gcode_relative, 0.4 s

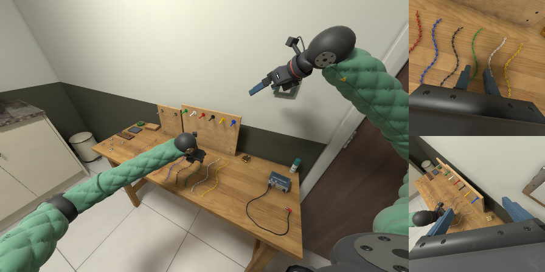R 586 -408 455, 75 13 -65, 21 -98 5, 110. L 663 -157 78, 35 -32 -88, -67 -74 0, 30. Camera 145 -32 607, 78 -24 -57, -30 -95 0

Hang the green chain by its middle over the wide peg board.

T1 G91 G1 X0.0 Y-0.1 Z0.0
T2 G91 G1 X-0.3 Y-4.8 Z-30.1
